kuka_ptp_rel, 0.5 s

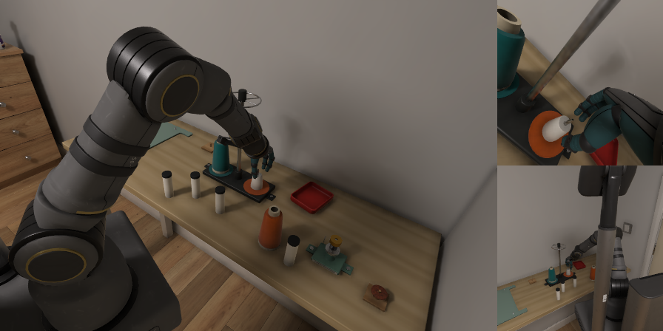R joints 19 30 34 110 117 -11 -130, 546 114 81, 3 2 -100, 97 25 4, 36, tips 13 13 105, 18 62 106, 3 60 106. Torso joints 520. Camera 82 -357 569, 54 61 -58, 78 -63 6

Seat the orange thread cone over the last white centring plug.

PTP_REL {A1 7.03, A2 -22.53, A3 -15.70, A4 20.93, A5 -11.77, A6 27.42, A7 18.71}
GRIP(67.2)
SET_thumb({thumb_x -0.1, thumb_y -9.6, thumb_z -0.3})
SET_index({index_x 0.0, index_y 12.3, index_z 0.1})
SET_middle({middle_x 0.0, middle_y 13.7, middle_z 0.1})
